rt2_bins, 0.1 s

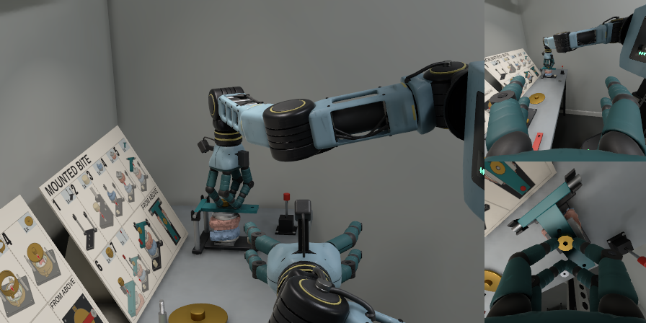R 367 -618 110, 0 0 -100, -87 -50 0, 16, tips 19 -15 129, 19 17 131, -19 5 127, -19 -4 127. L 450 42 299, -34 -94 -7, -94 34 0, 112, tips 19 66 131, 19 -66 131, -19 -66 131, -19 66 131. Base. Camera 754 843 679, -26 -92 -30, -96 28 -3

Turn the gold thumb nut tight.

0 129 128 128 128 129 112 253 128 128 128 128 128 128 128 128 128 128 128 128 128 128 128 128 128 128 0 128 128 128 128 128 128 128 128 128 128 128 128 128 128 128
